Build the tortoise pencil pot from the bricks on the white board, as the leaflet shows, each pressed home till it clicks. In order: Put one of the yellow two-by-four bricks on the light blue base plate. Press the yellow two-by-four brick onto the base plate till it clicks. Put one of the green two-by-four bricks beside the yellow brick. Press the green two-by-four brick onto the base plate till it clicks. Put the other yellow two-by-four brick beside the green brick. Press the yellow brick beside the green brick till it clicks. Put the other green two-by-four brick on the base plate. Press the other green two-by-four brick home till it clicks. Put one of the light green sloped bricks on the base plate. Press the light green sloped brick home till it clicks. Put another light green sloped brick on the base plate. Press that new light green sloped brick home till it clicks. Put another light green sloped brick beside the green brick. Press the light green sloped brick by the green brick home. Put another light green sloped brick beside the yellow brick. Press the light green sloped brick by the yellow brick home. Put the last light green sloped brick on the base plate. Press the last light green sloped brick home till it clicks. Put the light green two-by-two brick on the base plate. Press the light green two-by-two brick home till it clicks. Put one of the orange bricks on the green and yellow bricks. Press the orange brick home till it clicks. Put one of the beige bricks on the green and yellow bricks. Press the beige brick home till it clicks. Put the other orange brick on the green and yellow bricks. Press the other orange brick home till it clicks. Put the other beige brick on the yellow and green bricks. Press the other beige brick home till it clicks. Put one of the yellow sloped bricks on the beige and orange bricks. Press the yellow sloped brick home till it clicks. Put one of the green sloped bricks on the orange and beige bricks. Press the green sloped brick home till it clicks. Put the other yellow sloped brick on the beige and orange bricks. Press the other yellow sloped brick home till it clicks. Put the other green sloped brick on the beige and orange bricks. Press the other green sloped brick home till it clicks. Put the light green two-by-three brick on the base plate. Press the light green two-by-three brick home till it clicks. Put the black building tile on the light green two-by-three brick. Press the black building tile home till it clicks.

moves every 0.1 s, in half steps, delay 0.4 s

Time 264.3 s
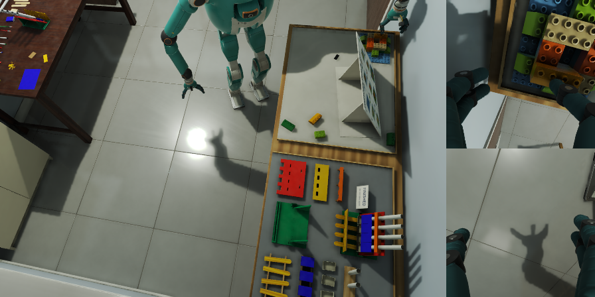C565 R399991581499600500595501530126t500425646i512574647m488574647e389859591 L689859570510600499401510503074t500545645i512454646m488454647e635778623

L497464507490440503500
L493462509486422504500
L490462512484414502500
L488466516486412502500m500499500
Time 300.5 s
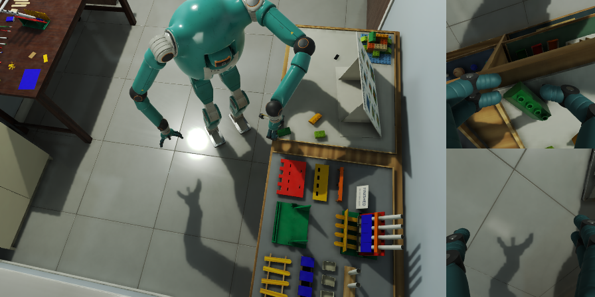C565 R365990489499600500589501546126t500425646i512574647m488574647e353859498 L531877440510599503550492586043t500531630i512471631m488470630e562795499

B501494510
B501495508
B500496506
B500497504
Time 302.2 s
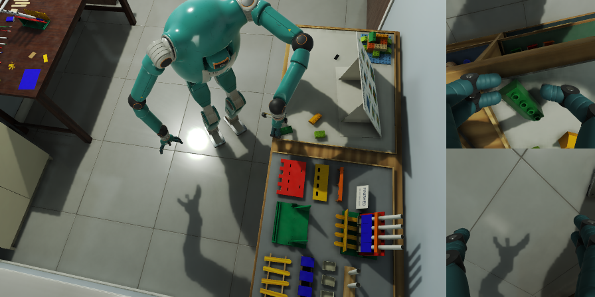C565 R365990479499600500585501552126t500425646i512574647m488574647e353859487 L534877443510599504543492590043t500531630i512471631m488470630e561795505

B505499516
B505498517
B504498517
B504498516
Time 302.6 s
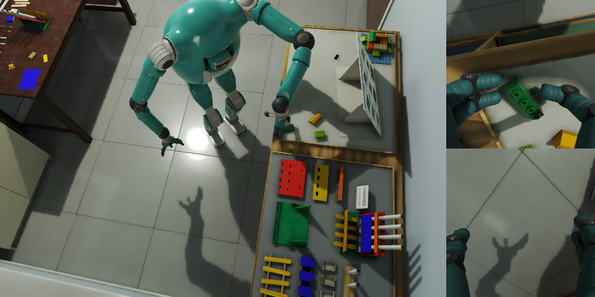C565 R368990475499600500583501555126t500425646i512574647m488574647e355859482 L538877445510599504540492591043t500531630i512471631m488470630e562795507

B504499515
B504499515
B504499514
B503499511
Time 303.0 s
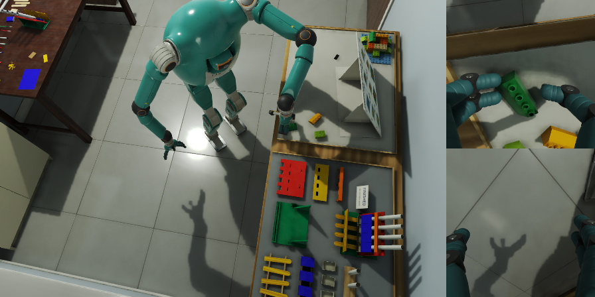C565 R372990469499600500581501559126t500425646i512574647m488574647e359859476 L544877447510599505536492593043t500531630i512471631m488470630e565795511

B502499508
B502499506
hold
B500500502
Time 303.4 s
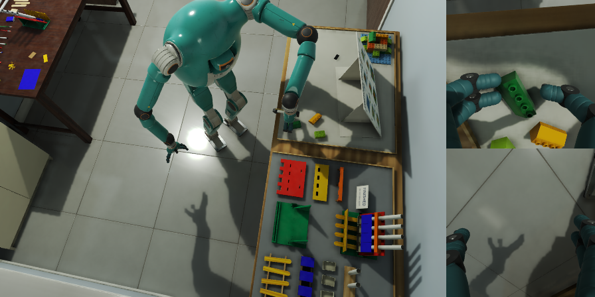C565 R377990464499600500578501563126t500425646i512574647m488574647e363859470 L549877450509599505532492595043t500531630i512471631m488470630e567795515

B500500502
B501500505
B502500507
B503499510
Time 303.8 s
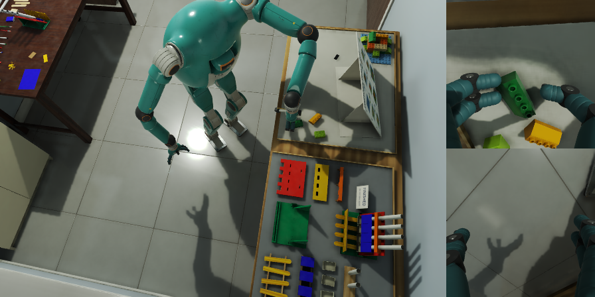C565 R378990462499600500577501564126t500425646i512574647m488574647e364859468 L551877451509599505530492595043t500531630i512471631m488470630e567795516

B504499512
B504499514
B504499516
B504498517
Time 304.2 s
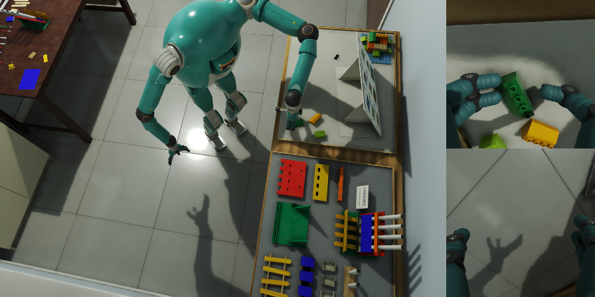C565 R379990461499600500576501565126t500425646i512574647m488574647e365859466 L552877453509599506529492596043t500531630i512471631m488470630e568795517

B505498517
B505498516
B504499516
B504499515
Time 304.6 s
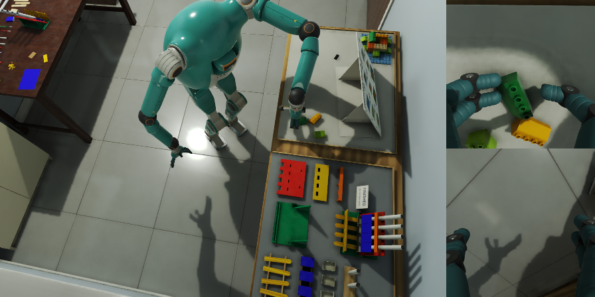C565 R384990456499600500573501568126t500425646i512574647m488574647e369859462 L556877455509599506525492597043t500531630i512471631m488470630e570795521

B504499514
B504499513
B503499511
B502499508
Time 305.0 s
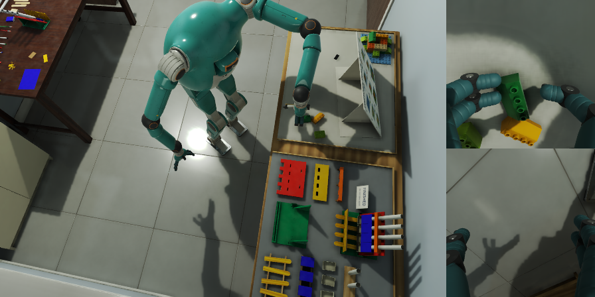C565 R389991451499600500570501572126t500425646i512574647m488574647e374859456 L561877459509599506520492598043t500531630i512471631m488470630e571795525

B501500505
B501500503
hold
B501499503
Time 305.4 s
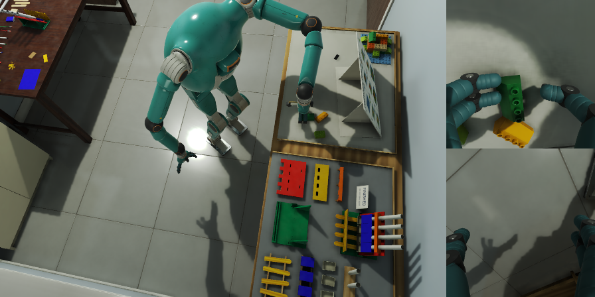C565 R393990448499600500567501574126t500425646i512574647m488574647e378859451 L565877462508599507516492598043t500531630i512471631m488470630e573795528

B501499505
B502499508
B503500511
B503499513
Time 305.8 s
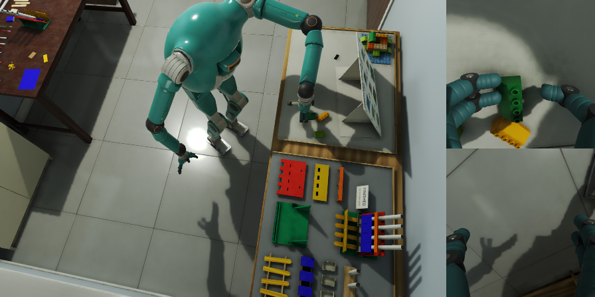C565 R394990447499600500566501575126t500425646i512574647m488574647e380859450 L566877463508599507515492599043t500531630i512471631m488470630e573795529

B504499514
B504499515
B505499517
B505498517
